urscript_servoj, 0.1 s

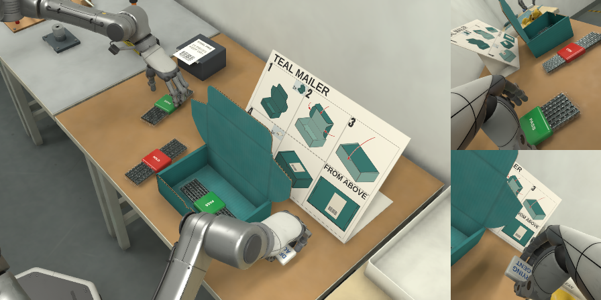R joints 17 56 -6 119 47 -72 23, 626 -407 139, 17 3 -99, 97 19 17, 34, tips 14 24 134, 25 74 136, 6 74 135, -11 74 131. L joints 55 64 -61 101 94 -47 -25, 652 241 47, 1 -2 -100, -40 92 -2, 88, tips 10 1 134, 25 -103 136, 7 -104 136, -11 -104 132. Torso joints 665. Base. Camera 257 -841 1047, 33 59 -74, 87 -49 0
servoj([0.2926, 0.9698, -0.1012, 2.0785, 0.8277, -1.2543, 0.3955]) # right
rq_move(171) # right
set_thumb([0.014, 0.024, 0.134]) # right
set_index([0.025, 0.074, 0.136]) # right
set_middle([0.006, 0.074, 0.135]) # right
set_ring([-0.011, 0.074, 0.131]) # right
servoj([0.9585, 1.1097, -1.0706, 1.7683, 1.6458, -0.8280, -0.4446]) # left
rq_move(38) # left
set_thumb([0.010, 0.001, 0.134]) # left
set_index([0.025, -0.103, 0.136]) # left
set_middle([0.007, -0.104, 0.136]) # left
set_ring([-0.011, -0.104, 0.132]) # left
set_torso([0.665])
set_base([0.000, 0.000, 0.0000])

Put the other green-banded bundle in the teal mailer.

rq_move(208) # right
set_thumb([0.014, 0.051, 0.126]) # right
set_index([0.023, 0.059, 0.132]) # right
set_middle([0.006, 0.067, 0.133]) # right
set_ring([-0.011, 0.070, 0.130]) # right
servoj([0.9582, 1.1090, -1.0727, 1.7693, 1.6399, -0.8270, -0.4398]) # left
set_middle([0.007, -0.103, 0.136]) # left
set_ring([-0.011, -0.103, 0.131]) # left
set_base([0.000, 0.000, -0.0001])
